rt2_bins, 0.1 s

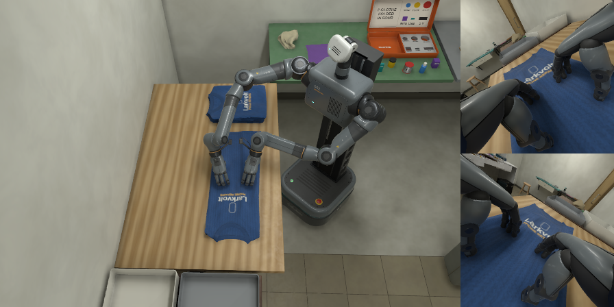R 666 -199 20, -11 13 -99, 63 78 3, 76, tips 17 0 123, 28 92 125, 6 92 124, -17 92 120. L 587 -121 20, 12 -13 -98, -82 -57 -3, 75, tips 17 -1 123, 28 -92 125, 6 -93 124, -17 -93 121. Base. Camera 1352 655 1758, -38 -44 -81, -71 70 -5

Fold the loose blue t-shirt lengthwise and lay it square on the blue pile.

0 128 128 128 128 128 128 60 128 129 128 128 128 128 128 128 128 128 128 128 128 128 128 128 128 128 59 128 126 129 128 128 128 128 128 128 128 128 128 128 128 128
